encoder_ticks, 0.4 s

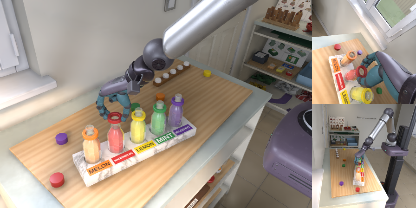R joints -35 36 -4 102 -12 5 17, 526 301 1022, 0 0 -100, 89 46 0, 36, tips 15 19 124, 24 70 125, 6 70 125, -10 42 56, -22 41 51. Torso joints 791. Base. Camera 86 649 1491, 51 -62 -60, -73 -68 7
1651,2454,2008,3214,1907,2105,2242,36,15,19,124,24,70,125,6,70,125,-10,42,56,-22,41,51,791,0,0,2048

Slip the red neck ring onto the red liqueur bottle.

1646,2471,2001,3215,1908,2087,2244,22,16,38,120,23,61,123,5,61,122,-10,42,56,-21,41,52,791,0,0,2048
